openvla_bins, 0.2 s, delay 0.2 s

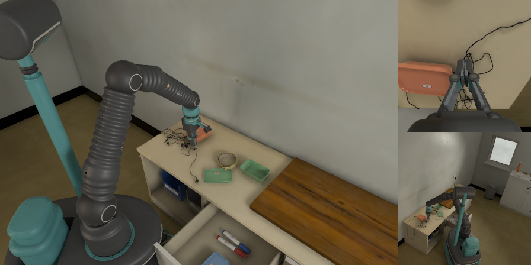R -28 48 1321, 4 79 61, -63 50 -60, 0. Camera 1282, -4 -79 -61

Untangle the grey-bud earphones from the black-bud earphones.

128 128 128 128 128 128 0
